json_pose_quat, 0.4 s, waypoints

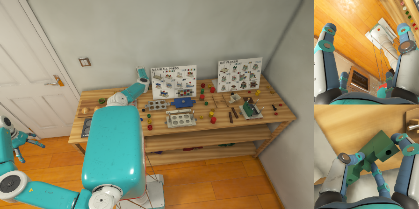R -132 -811 63, -1 1 -100, 47 -88 -1, 15, tips 0 -14 124, 61 0 122, 0 14 124, -63 0 123. L 467 -54 418, 0 0 -100, 0 -100 0, 126, tips 0 73 123, 73 0 123, 0 -73 123, -73 0 123. Base. Camera -194 412 1211, -3 -65 -76, -99 10 -4
{"right": {"position": [-0.132, -0.811, 0.063], "rotation": [0.005, -0.970, -0.242, 0.001], "gripper": 0.015, "thumb": [0.000, -0.014, 0.124], "index": [0.061, 0.000, 0.122], "middle": [0.000, 0.014, 0.124], "ring": [-0.063, 0.000, 0.123]}, "left": {"position": [0.467, -0.054, 0.418], "rotation": [0.001, -1.000, 0.000, 0.000], "gripper": 0.126, "thumb": [0.000, 0.073, 0.123], "index": [0.073, 0.000, 0.123], "middle": [0.000, -0.073, 0.123], "ring": [-0.073, 0.000, 0.123]}, "base": [0.000, 0.000, 0.000]}

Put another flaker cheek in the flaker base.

{"right": {"position": [-0.108, -0.803, 0.111], "rotation": [0.005, -0.961, -0.275, 0.002], "gripper": 0.000, "thumb": [0.000, 0.003, 0.113], "index": [0.026, 0.000, 0.120], "middle": [0.000, -0.011, 0.107], "ring": [-0.029, 0.000, 0.122]}, "left": {"position": [0.467, -0.054, 0.419]}}
